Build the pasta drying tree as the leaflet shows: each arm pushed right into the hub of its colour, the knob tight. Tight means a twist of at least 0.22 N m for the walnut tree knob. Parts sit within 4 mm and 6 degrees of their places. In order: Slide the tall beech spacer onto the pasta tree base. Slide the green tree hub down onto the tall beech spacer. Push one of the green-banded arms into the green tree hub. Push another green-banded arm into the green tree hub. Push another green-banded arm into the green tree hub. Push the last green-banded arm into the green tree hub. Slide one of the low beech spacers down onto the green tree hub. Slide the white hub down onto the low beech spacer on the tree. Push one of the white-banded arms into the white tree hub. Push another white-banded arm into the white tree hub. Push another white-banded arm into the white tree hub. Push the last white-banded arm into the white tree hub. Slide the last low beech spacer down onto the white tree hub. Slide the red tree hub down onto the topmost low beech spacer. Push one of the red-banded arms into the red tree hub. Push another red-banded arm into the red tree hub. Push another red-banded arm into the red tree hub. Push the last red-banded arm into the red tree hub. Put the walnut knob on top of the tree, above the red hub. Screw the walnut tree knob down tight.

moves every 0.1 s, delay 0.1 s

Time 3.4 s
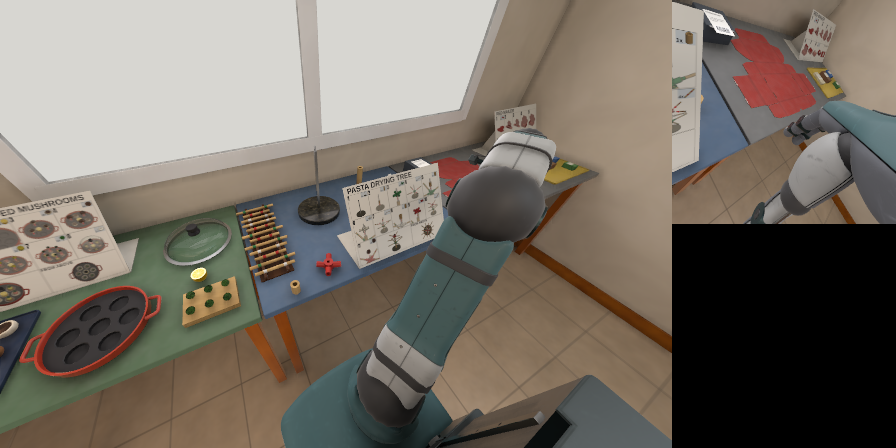C542 R619602398500600500565500576096t515488623i521606624m504606625e545541307

hold
R500499500
R500497500e500497500
R500493500e500493500
R500489500e500488500
R500486500e500485500
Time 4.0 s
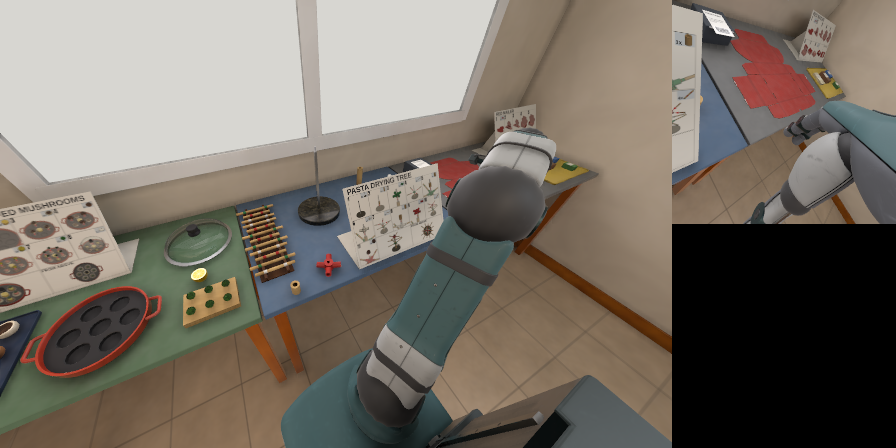C542 R619602398500600500565500576096t515488623i521606624m504606625e545541307

R500483500e500482500
R500479500e500480500
R500476500e500478500
R500473500e500477500
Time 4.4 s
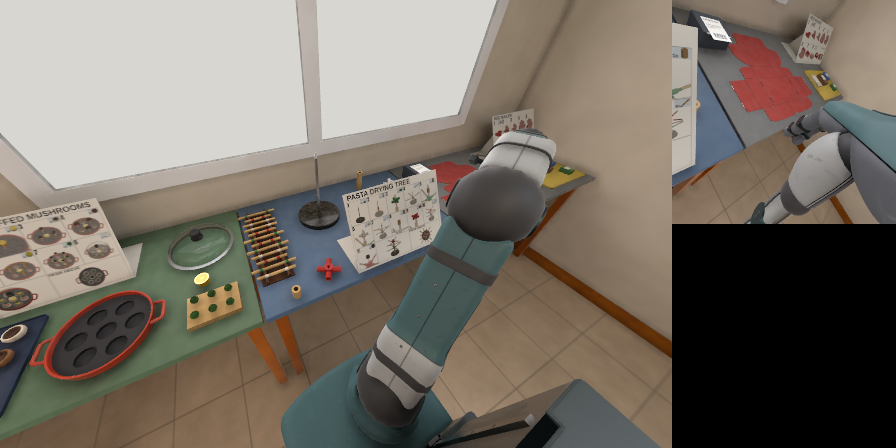C542 R619602398500600500565500576096t515488623i521606624m504606625e545540307

R500473500e500477500
R500475500e500478500
R500478500e500478500
R500479500e500478500
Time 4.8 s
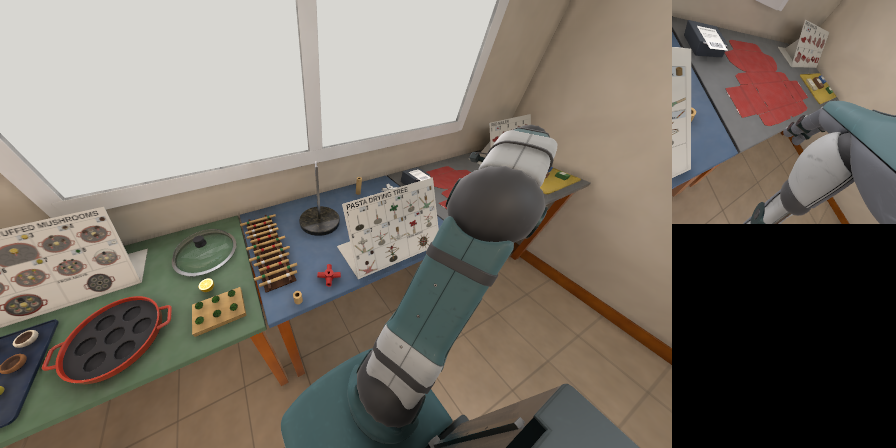C542 R619601398500600500565500576096t515488623i521606624m504606625e545540306

R500478500e500478500
R500478500e500478500
R500477500e500478500
R500479500e500478500
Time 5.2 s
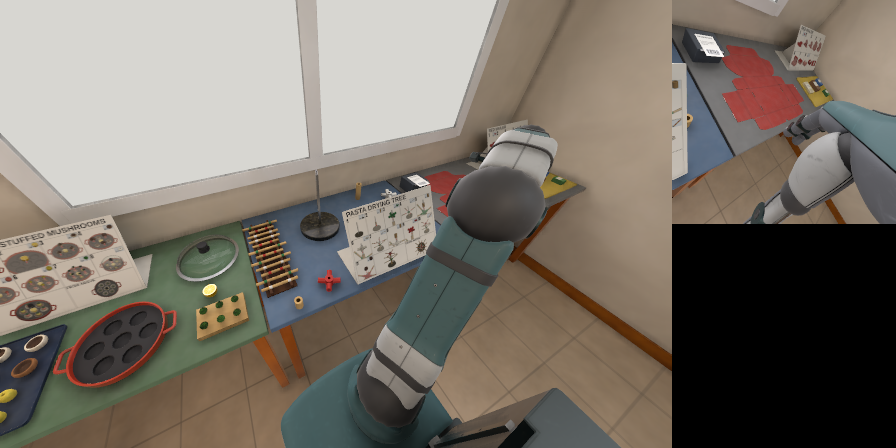C542 R619601398500600500565500576096t515488623i521606624m504606625e545540306

R500478500e500478500
R499479500e500478500
R499479500e500478500
R500478500e500478500
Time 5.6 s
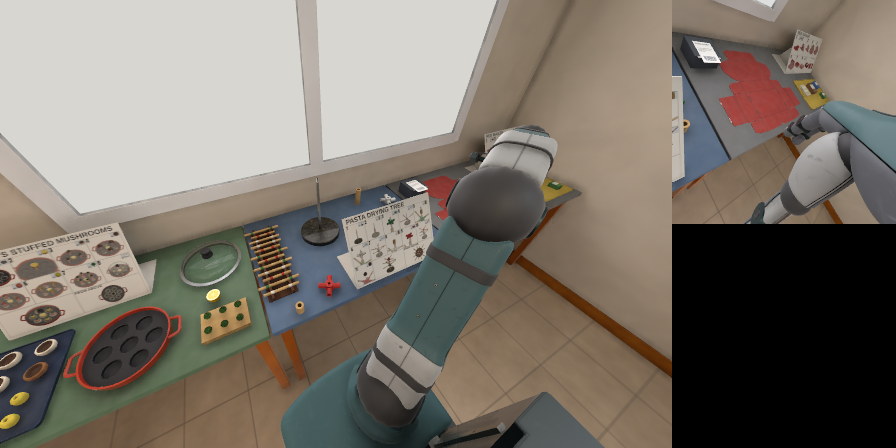C542 R619601398500600500565500576096t515488623i521606624m504606625e545540306

R500478500e500478500
R500478500e500478500
R500477500e500478500
R500478500e500478500
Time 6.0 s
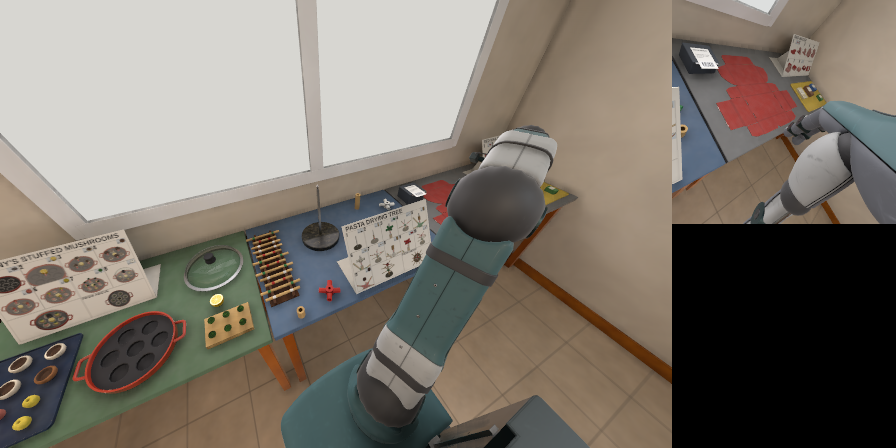C542 R619601398500600500565500576096t515488623i521606624m504606625e545540306

R500479500e500478500
R500478500e500478500
R500478500e500478500
R500477500e500478500
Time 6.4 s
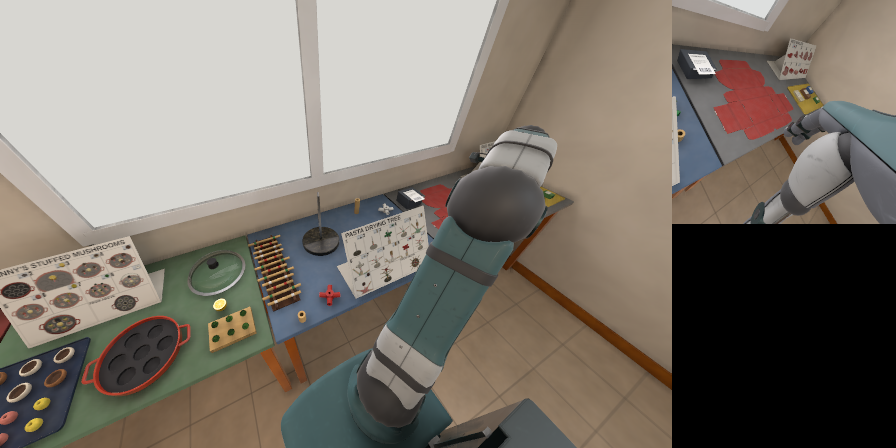C542 R619601398500600500565500576096t515488623i521606624m504606625e545540306

R500479500e500478500
R500478500e500478500
R500478500e500478500
R500478500e500478500
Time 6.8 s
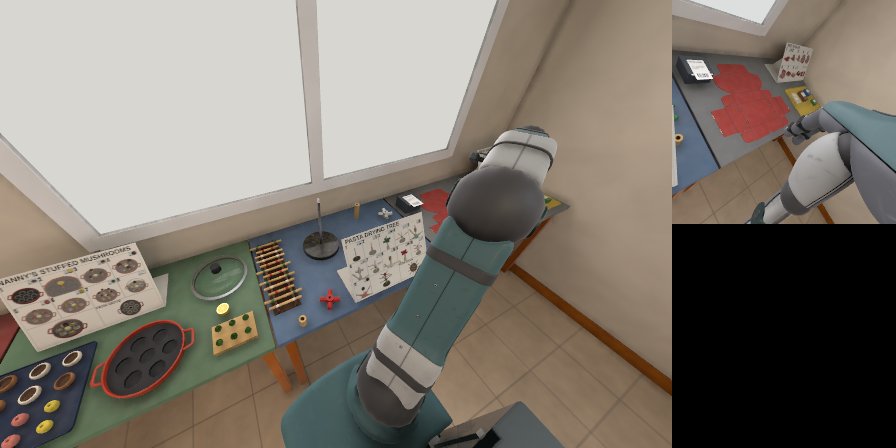C542 R619601398500600500565500576096t515488623i521606624m504606625e545540306

R500478500e500478500
R500478500e500478500
R500478500e500478500
R500478500e500478500
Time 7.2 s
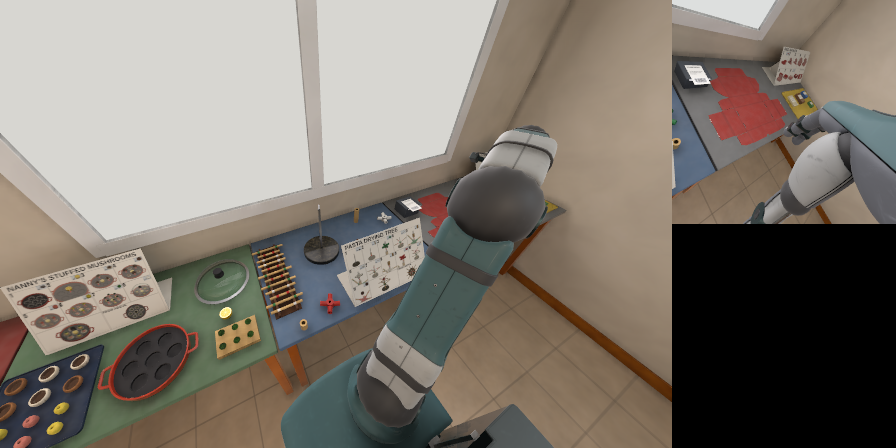C542 R619601398500600500565500576096t515488623i521606624m504606625e545540306

R500478500e500478500
R500479500e500478500
R500478500e500478500
R500478500e500478500
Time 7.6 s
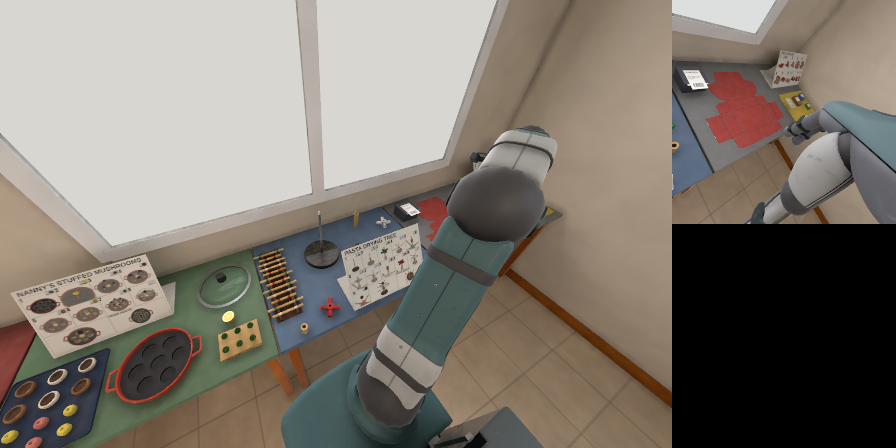C542 R619601398500600500565500576096t515488623i521606624m504606625e545540306

R500480500e500478500
R500484500e500478500
R500487500e500482500
R499491500e500489500
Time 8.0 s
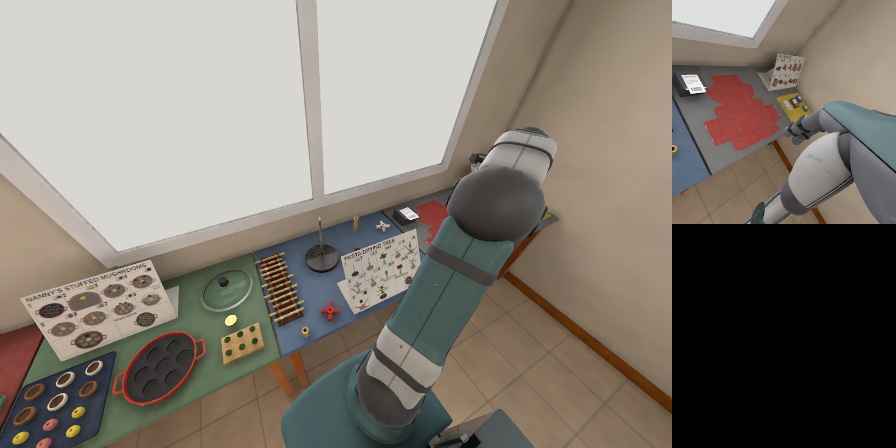C542 R619602398500600500565500576096t515488623i521606624m504606625e545541307

R499495500e500495500
hold
hold
hold
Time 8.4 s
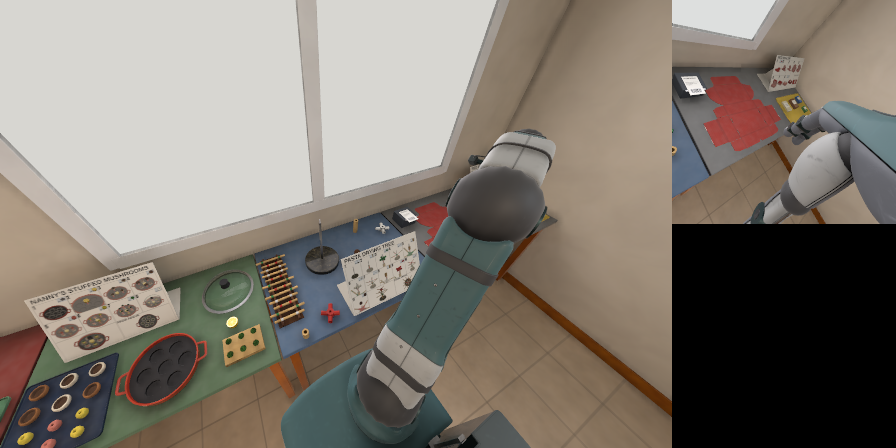C542 R619603398500600500565500576096t515488623i521606624m504606625e545541307

hold
Ri501500500
Rm501500500
Ri502500500m502500500
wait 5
R488502495500504505500t500509501i500488501m500491500
R475505489500508510500t500511501i500485501m500488500
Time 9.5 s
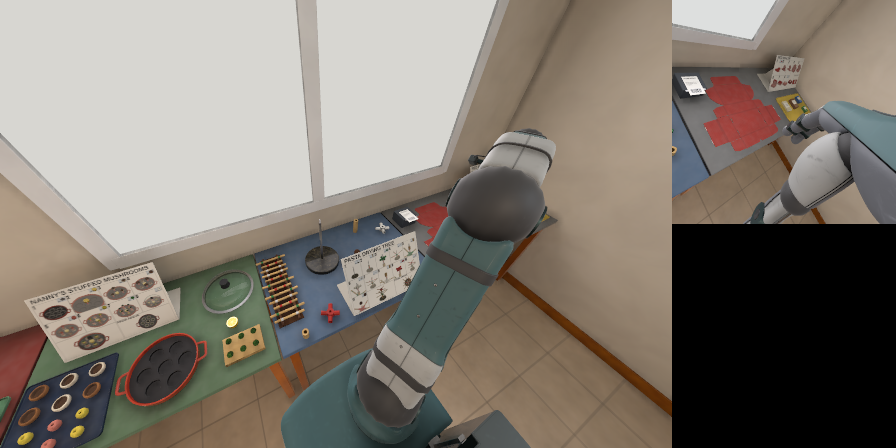C542 R618603398499600500566500576096t515488623i523605625m506606625e545541306

R460507484499513514500t500514501i501487500m500488500
R451509480499516517500t500512500i501489500m500488500
R445510478498518518500t500512500i500488500m501488500
R443511477497519518500t500512500i500488500m501488500
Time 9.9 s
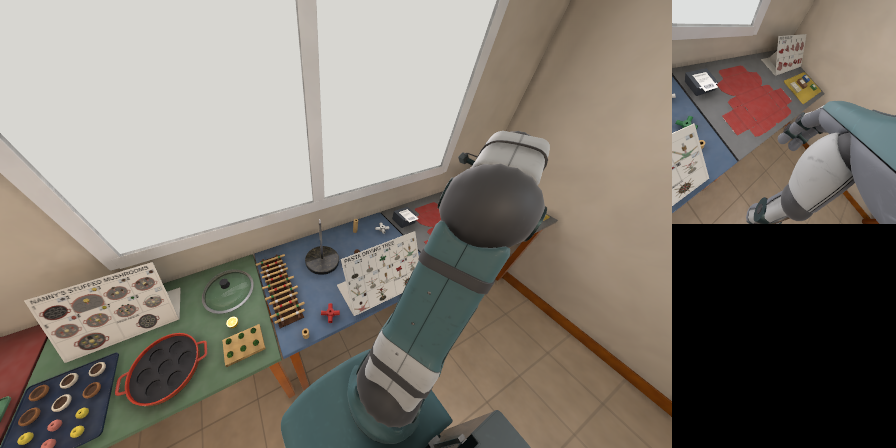C542 R604606392482598501576513564071t515503625i524588625m506591625e539538301

R442511477497519517500t500510500i500495500m500489500
R441512477496519516500t500503500i500497500m500495500
R440512477495518514500t500503500m500497500
R440512478495517513500t500501500i500498500
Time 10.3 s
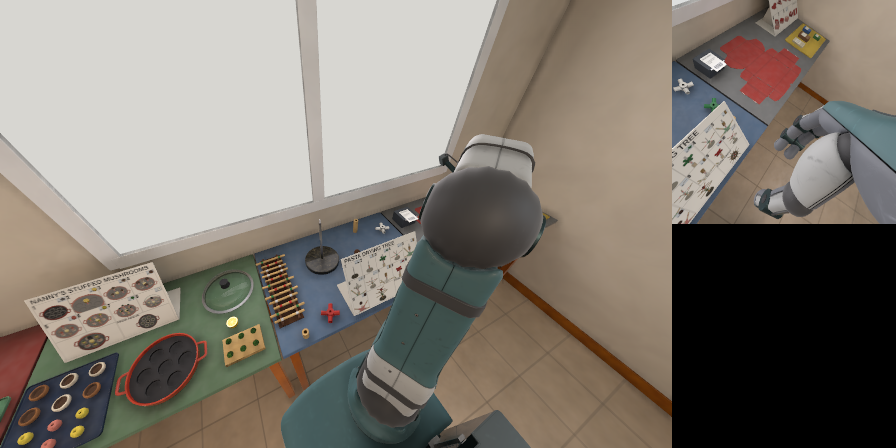C542 R576611382458591507585536538048t515515625i524577625m507578625e527533289

R440511478495516511500t500509499i500494499m500495499
R439511478495516510500t500503500i500498500m500498500
R439511477494515509500t500499500i500501500m500501500
R439512477494513508500t500497500m500502500
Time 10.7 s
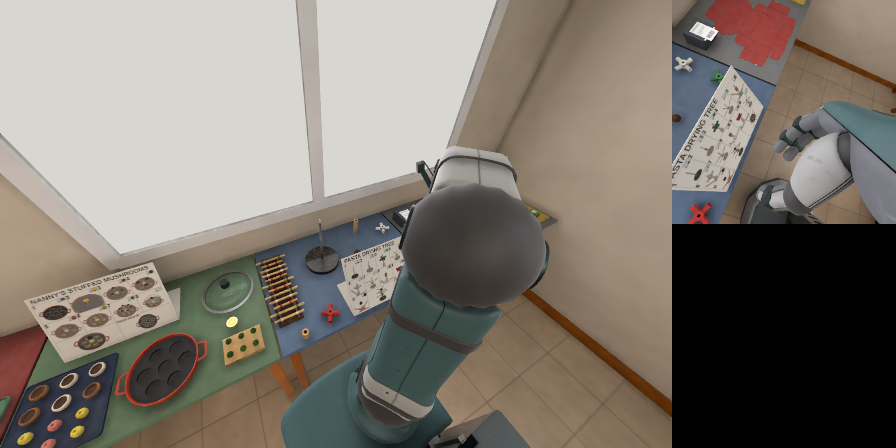C542 R551615372447584513585551516039t515520624i524574625m507575625e521532278

R439511478494511507500i500502500m500501500
R438511478493510506500
R438511478494509505500
R437511478494507503500
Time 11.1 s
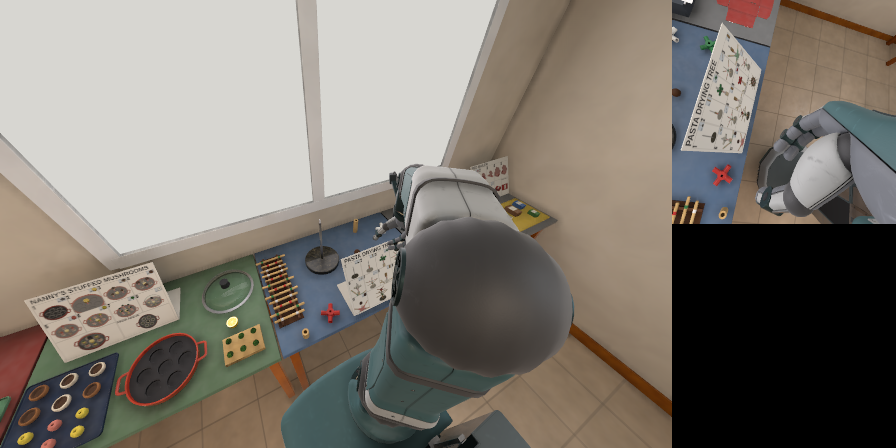C542 R527620363442580515580559497044t515517624i524576625m507576625e519532269

R438511478495506502500
R438511478495504501500
R438511478496503501500
R438510478496502500500
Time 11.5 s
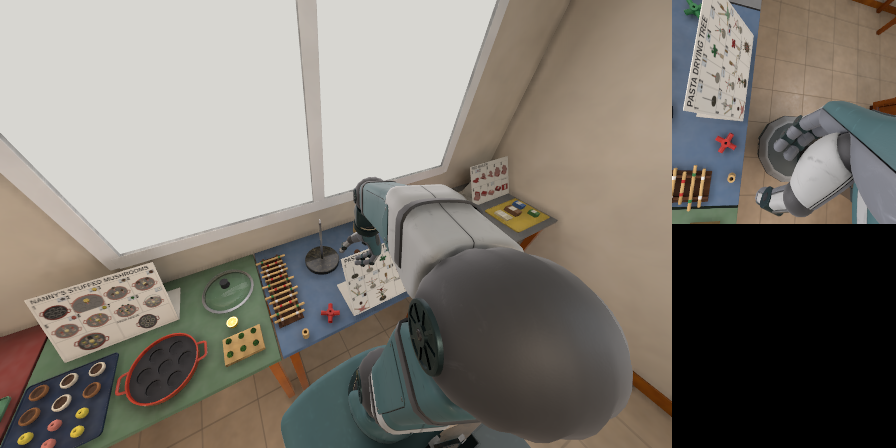C542 R505624355441579515578561488044t515517624i524576625m507576625e521533266

R441510478497502500500
R447509480
R459507485499501500500
R472505490
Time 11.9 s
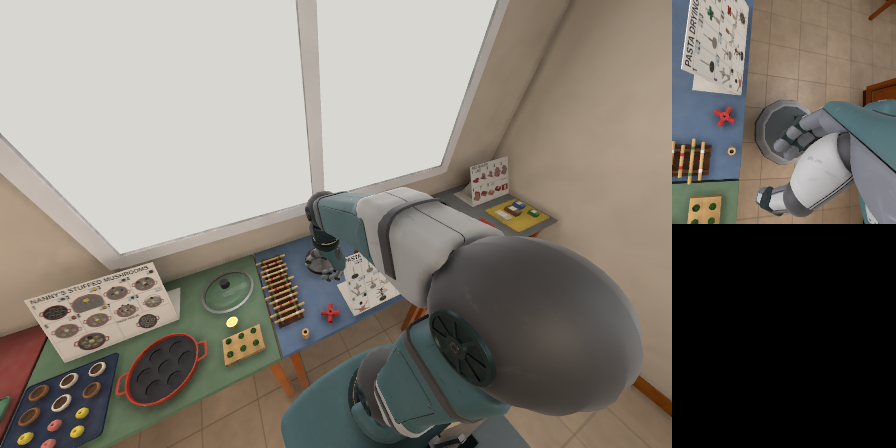C542 R479629346441580513578560483044t515517624i524576625m507576625e524532270

R485502495
hold
hold
hold
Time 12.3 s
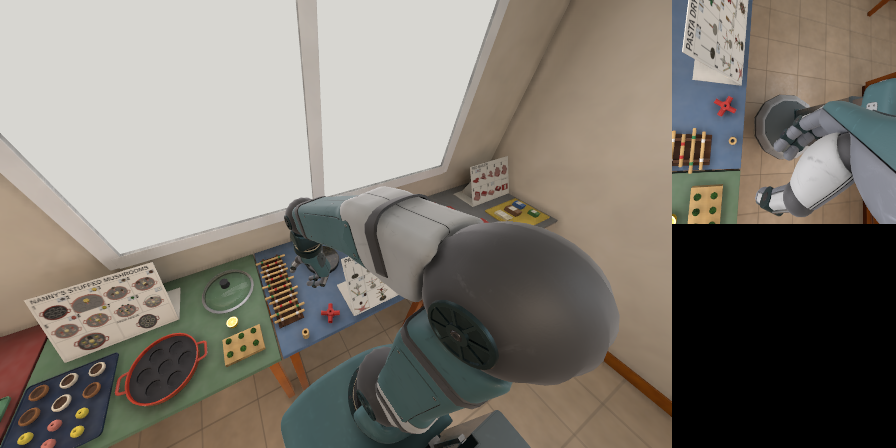C542 R474630344441580513578560482044t515517624i524576625m507576625e524532271

B500500499
B501500494
B502500487
B503500480
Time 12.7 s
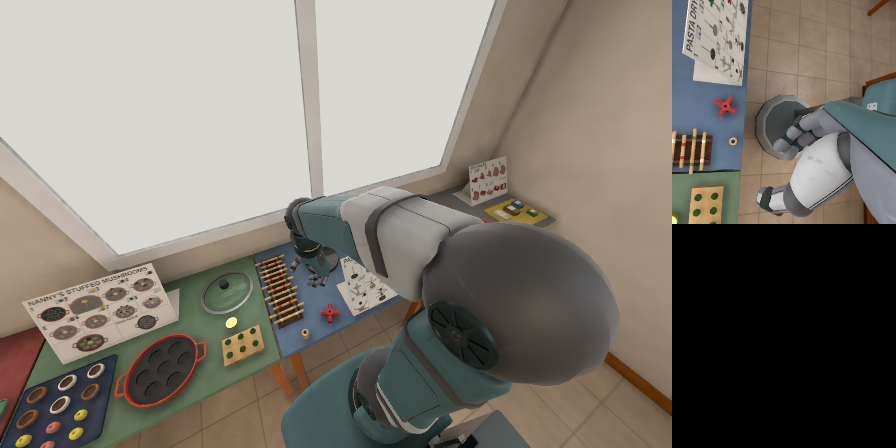C542 R474630344441580513578560482044t515517624i524576625m507576625e524532271

B503500473
B504500467
B505500460
R500500501500501500500 B506500454
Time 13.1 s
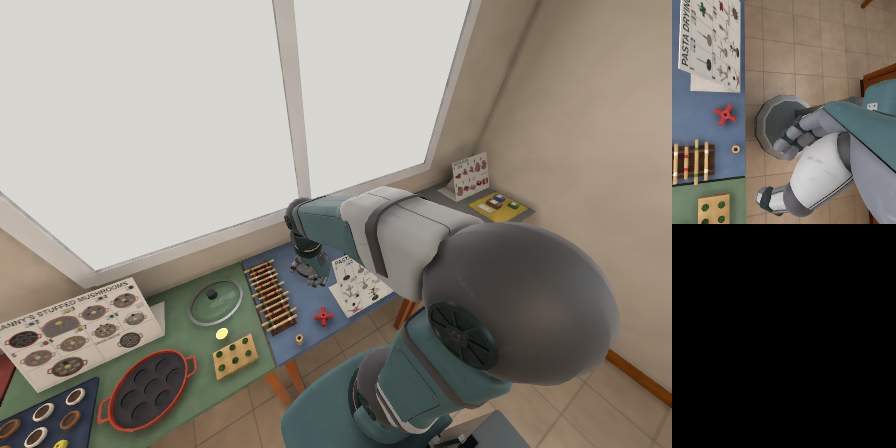C542 R474630344441580513578560482044t515517624i524576625m507576625e524532271

R500501501 B507500448
B507500443
R501500500 B508500438
B509499433
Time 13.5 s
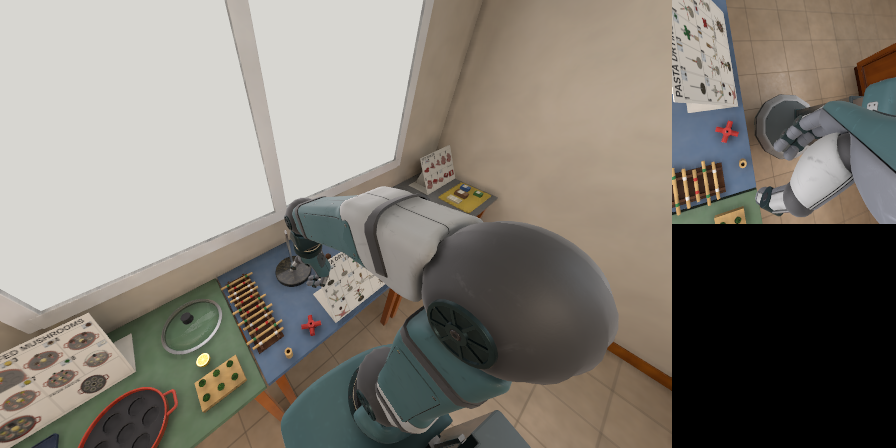C542 R474630344441580514578560482044t515517624i524576625m507576625e524532271

B510499428
B510499424
B510499421
B510499418
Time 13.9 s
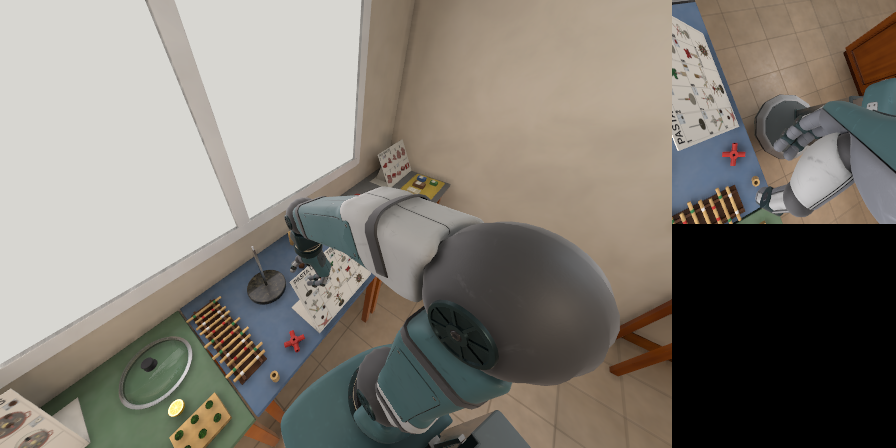C542 R474630344442580514578560482044t515517624i524576625m507576625e524532271

B511499416
B511499414
R500500501 B511499413
B511499411
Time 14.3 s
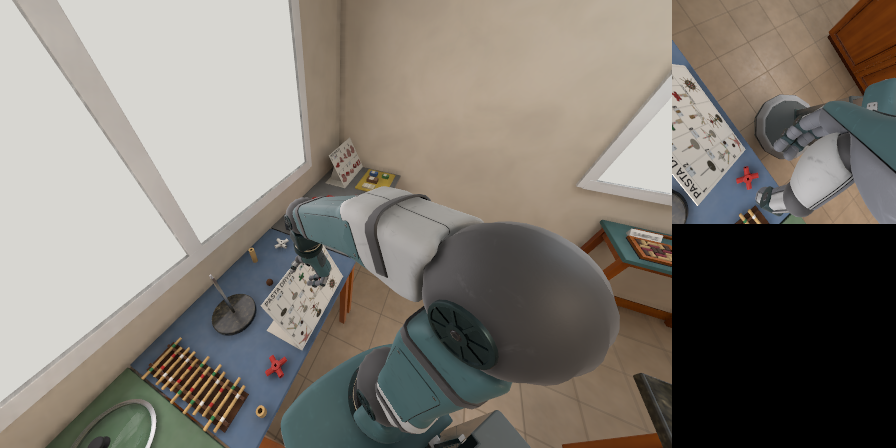C542 R474630344442580514578560481044t515517624i524576625m507576625e524532271

B512499411
B512499410
B512499411
B511499412
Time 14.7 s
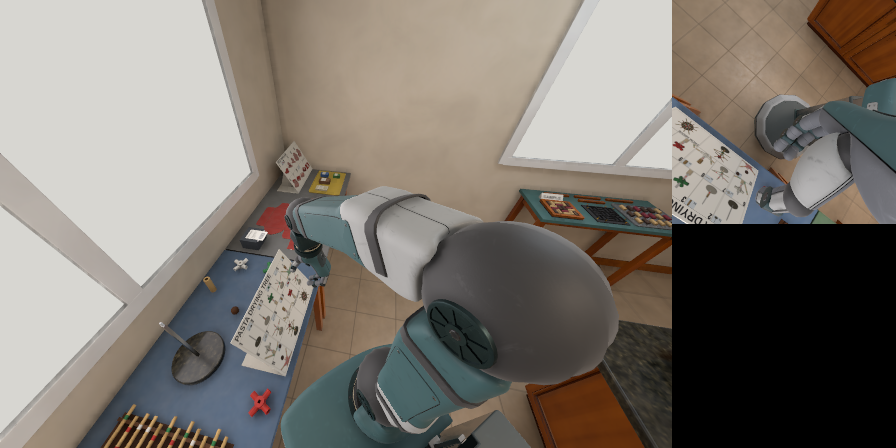C542 R474630344442580514578560481044t515517624i524576625m507576625e524532271

B511499415
B511499416
B511499419
B510499422
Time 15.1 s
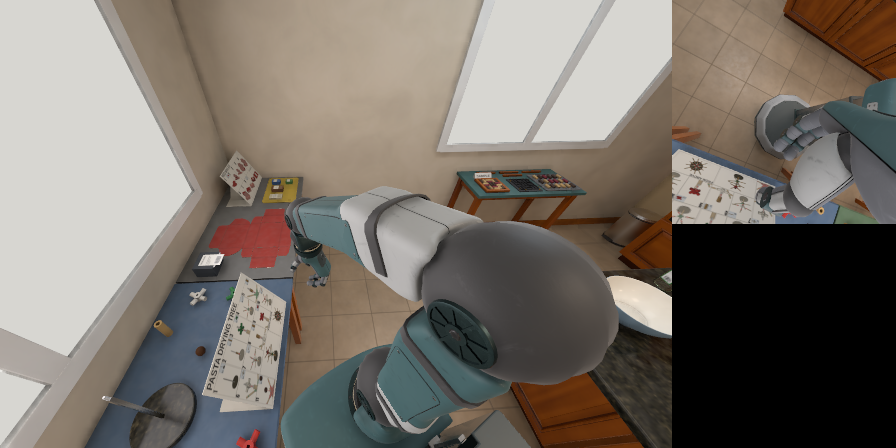C542 R474630344442580514578560482044t515517624i524576625m507576625e524532271

B509499427
B509499431
B508499435
B508499440
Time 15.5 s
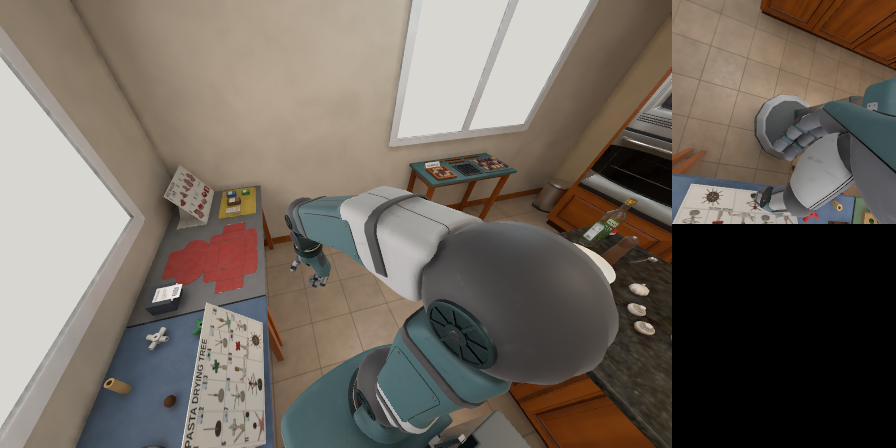C542 R474630344441580514578560482044t515517624i524576625m507576625e524532271

B507499446
B506499452
B505499457
R500500499 B505499464
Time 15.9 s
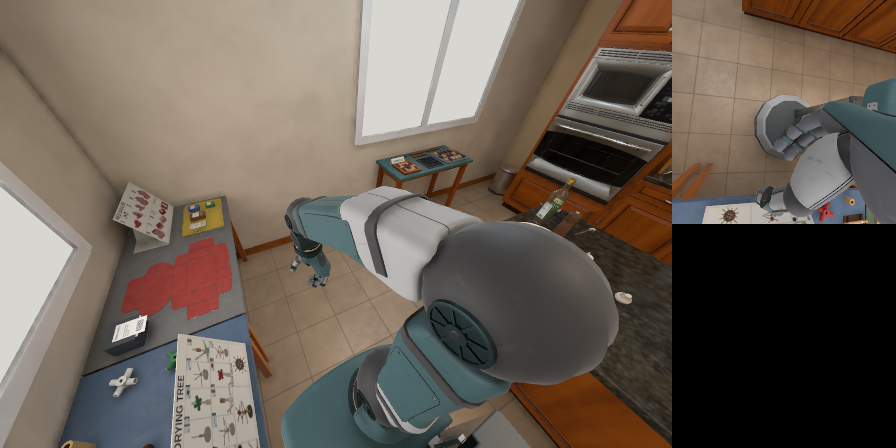C542 R474630344441580514578560482044t515517624i524576625m507576625e524532271

B504499470
B503499477
B502499483
R500500499 B501499490
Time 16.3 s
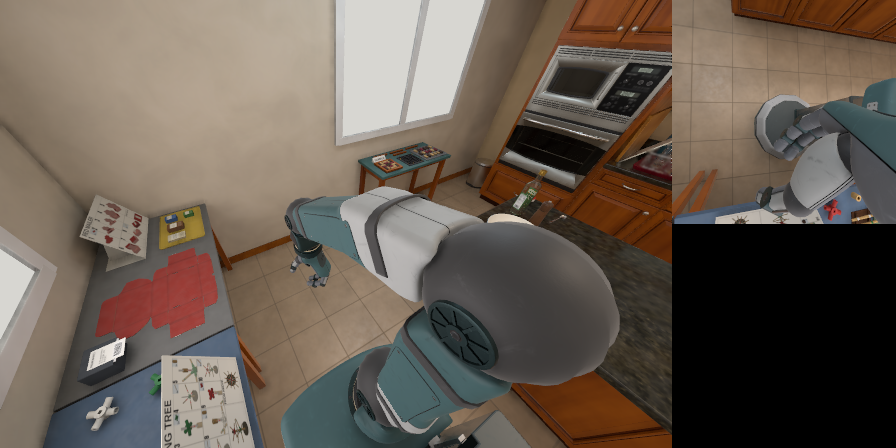C542 R474630344441580514578560482044t515517624i524576625m507576625e524532271

B500499498
B501499504
B504499512
B506500520
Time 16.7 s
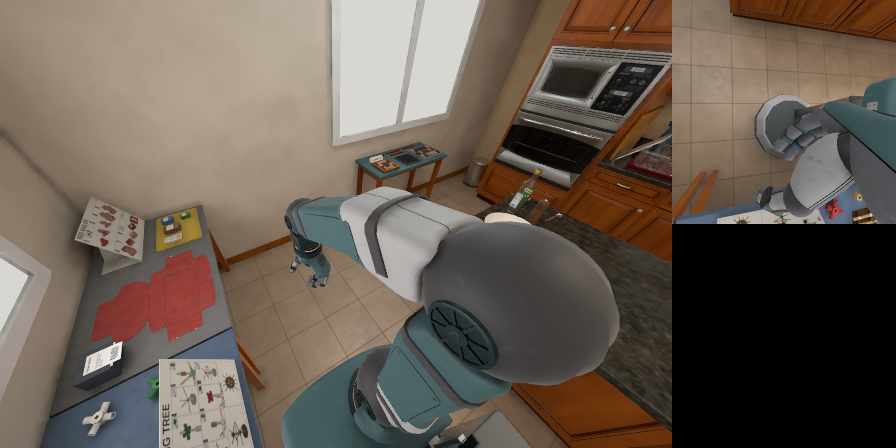C542 R474630344441580514578560482044t515517624i524576625m507576625e524532271

R499500501500499500500 B508500528
B510500535
B512500542
R499500500 B514500549
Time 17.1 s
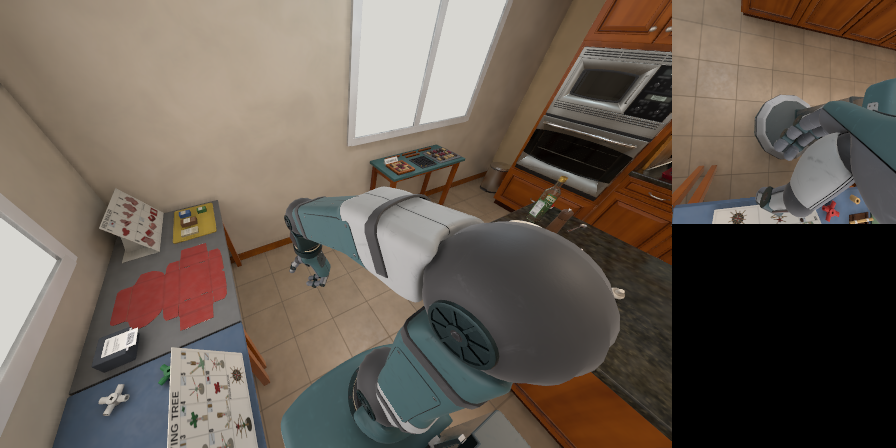C542 R474630344441580513578560482044t515517624i524576625m507576625e524532271

B516500554
B518501561
B520501568
B521501573
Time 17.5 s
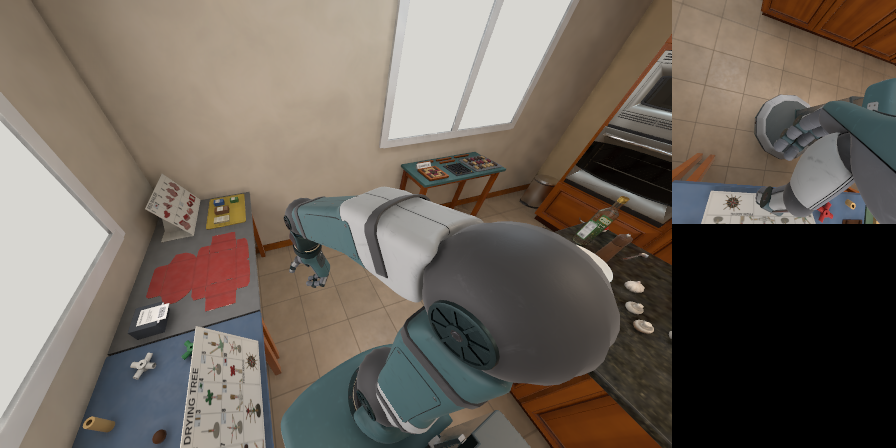C542 R473630344441580513578560482044t515517624i524576625m507576625e524532271

B523501577
B524502582
B525502586
R499500500 B526502589
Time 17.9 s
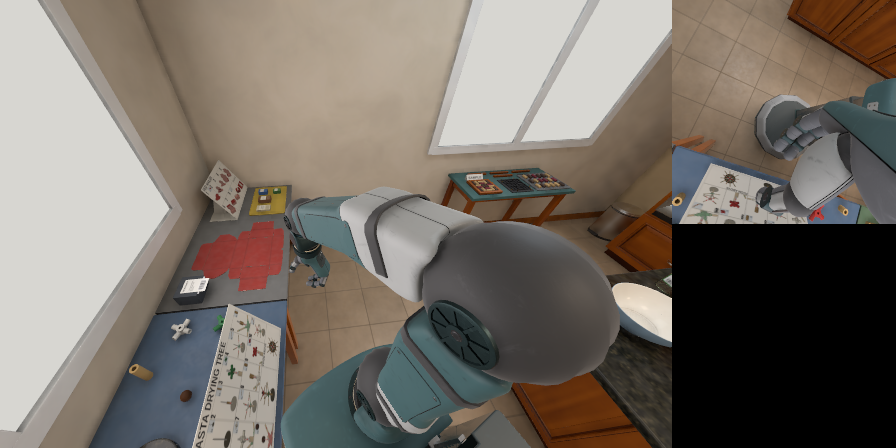C542 R473630344441580513578560482044t515517624i524576625m507576625e524532271

B527502591
B527503594
B527503595
B528503594
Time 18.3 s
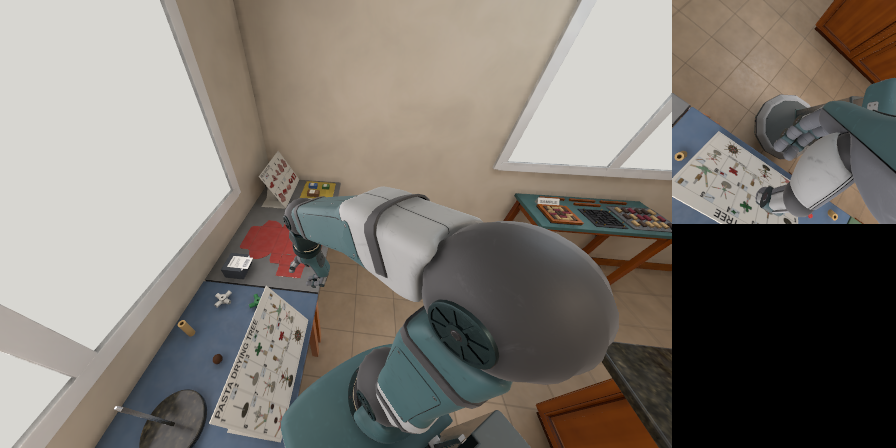C542 R473630344441580513578560482044t515517624i524576625m507576625e524532271

B528503593
R500500500 B528503593
B527503591
B527503587
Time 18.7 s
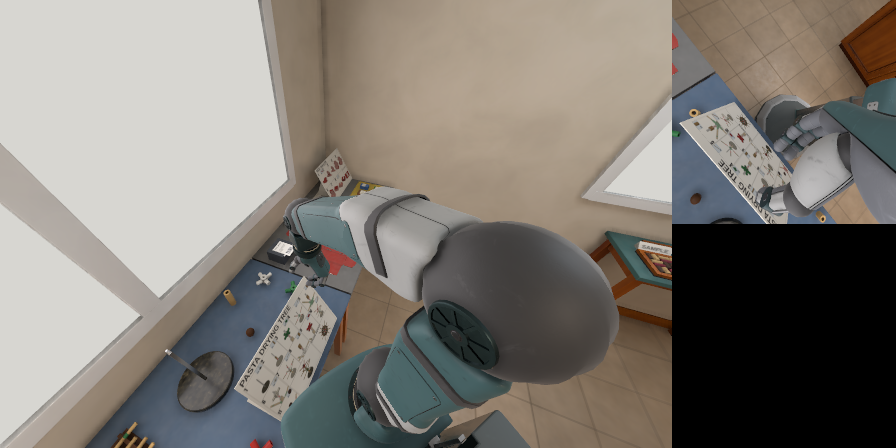C542 R473630344441580513578560482044t515517624i524576625m507576625e525532270

B526503584
B525503581
B524503577
B523502572
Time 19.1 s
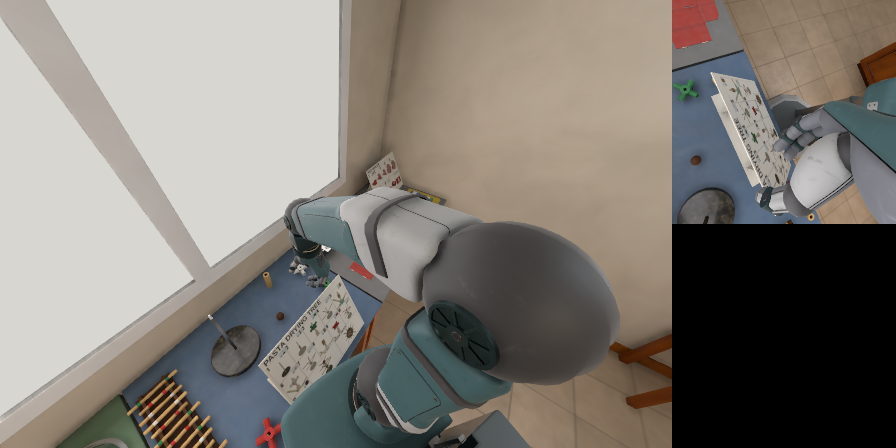C542 R473630344441580513578560482044t515517624i524576625m507576625e524532271

B521502567
B519502563
B518502559
B517502552
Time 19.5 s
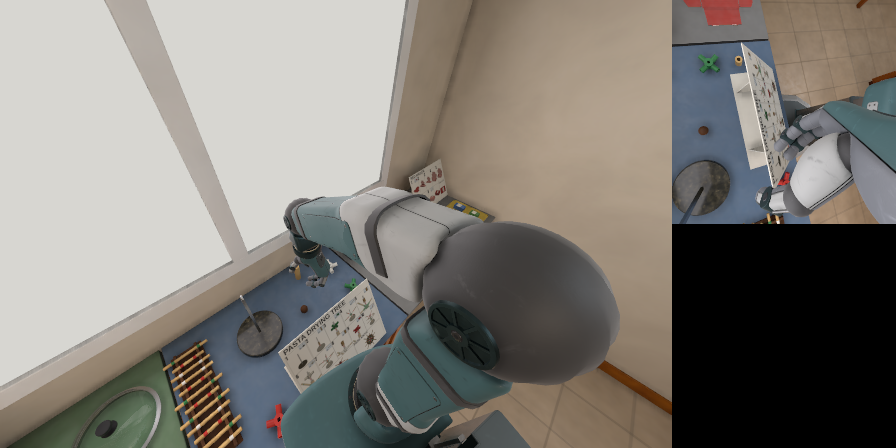C542 R473630344441580513578560482044t515517624i524576625m507576625e524532271

B515502546
R501500501 B512501539
B510501533
B508501527
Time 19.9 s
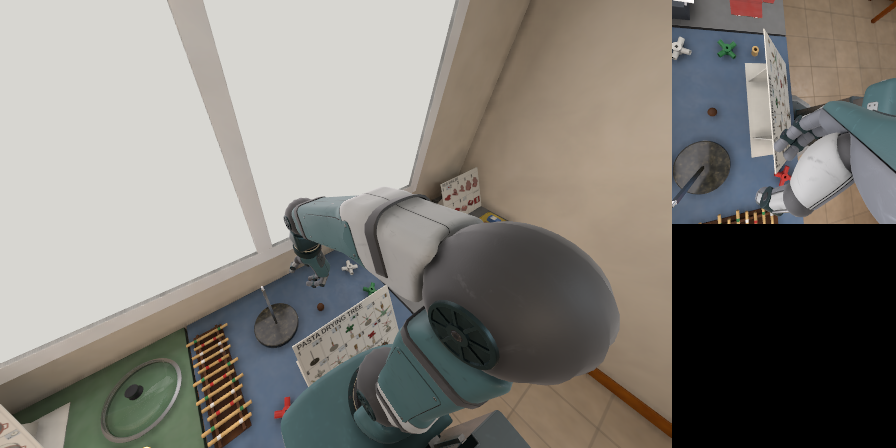C542 R473630344441580513578560482044t515517624i524576625m507576625e524532271

B506501521
B504501513
R501500500
hold
